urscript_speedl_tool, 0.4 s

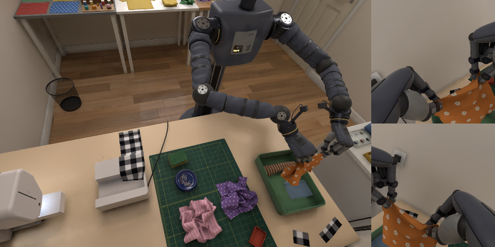R 537 651 317, 42 88 -21, 37 -38 -85, 0, tips 11 37 125, 17 50 125, 6 45 62, -10 43 56, -22 42 51. L 638 651 344, -26 88 -39, -10 38 92, 0, tips 17 -38 125, 17 -50 125, 6 -45 63, -10 -43 56, -22 -42 51. Base. Camera 1677, 6 81 58, 100 -8 0

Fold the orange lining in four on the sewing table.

speedl(in_tool([0.016, -0.082, -0.023, 0.10, 0.03, 0.05]), a=5) # right
rq_move(255) # right
set_thumb([0.000, 0.000, 0.000]) # right
set_index([0.000, 0.000, 0.000]) # right
set_middle([0.000, 0.000, 0.000]) # right
set_ring([0.000, 0.000, 0.000]) # right
set_little([0.000, 0.000, 0.000]) # right
speedl(in_tool([0.023, 0.080, -0.020, -0.11, 0.01, -0.03]), a=5) # left
rq_move(255) # left
set_thumb([0.000, 0.000, 0.000]) # left
set_index([0.000, 0.000, 0.000]) # left
set_middle([0.000, 0.000, 0.000]) # left
set_ring([0.000, 0.000, 0.000]) # left
set_little([0.000, 0.000, 0.000]) # left
set_base([0.000, 0.000, 0.000])
